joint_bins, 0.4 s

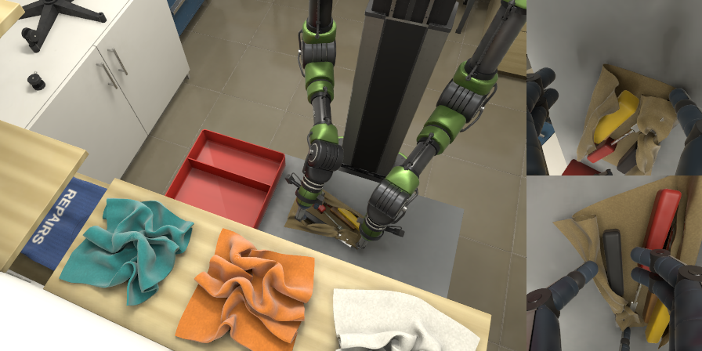R joints -22 -4 95 -26 -60 -136, 478 -105 59, 0 0 -100, -97 26 0, 33, tips 0 -26 146, 12 25 147, -12 25 147. L joints -18 5 84 0 -69 -161, 455 72 41, -37 -10 -92, 93 -4 -37, 117, tips 0 68 146, 12 -67 147, -12 -67 147. Torso joints 751. Base. Camera 951 33 1183, -42 -24 -88, -38 92 -8

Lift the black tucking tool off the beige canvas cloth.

129 128 120 126 136 131 61 128 127 128 128 128 128 128 128 128 128 128 128 128 128 128 237 128 128 128 128 128 128 128 128 128 128 128 128 128
